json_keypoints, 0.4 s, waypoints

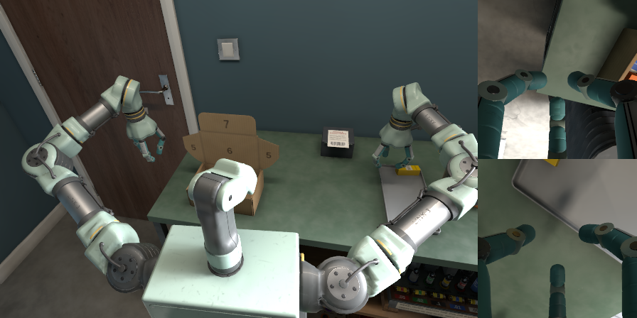R 544 -431 925, 10 1 -99, -99 1 -10, 51, tips 0 -34 146, 29 17 147, -29 17 146. L 464 344 994, 7 -4 -100, 67 -74 8, 26, tips 0 21 146, 18 -11 147, -18 -10 147. Base. Camera -300 -118 1580, 78 17 -61, 15 -99 -9
{"right": {"points": [532.5, -432.2, 1044.8, 580.0, -431.6, 929.0, 509.0, -430.9, 921.9], "thumb": [0.0, -34.0, 146.4], "index": [29.2, 16.6, 146.5], "middle": [-28.8, 16.9, 146.4]}, "left": {"points": [455.3, 349.3, 1113.8, 479.5, 327.2, 996.1, 448.9, 361.0, 992.4], "thumb": [0.0, 21.0, 146.4], "index": [18.1, -10.8, 146.7], "middle": [-17.8, -10.4, 146.6]}, "base": [0.0, 0.0, 0.000]}

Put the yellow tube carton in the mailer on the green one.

{"right": {"points": [582.8, -528.4, 1019.0, 634.7, -526.2, 905.0, 564.1, -528.8, 895.2], "index": [29.3, 16.6, 146.4], "middle": [-28.9, 17.0, 146.3]}, "left": {"points": [455.5, 349.3, 1113.8, 479.6, 327.2, 996.1, 449.1, 360.8, 992.3], "thumb": [0.0, 20.5, 146.4], "index": [17.7, -10.4, 146.7], "middle": [-17.7, -10.2, 146.5]}, "base": [0.1, -0.1, 0.000]}
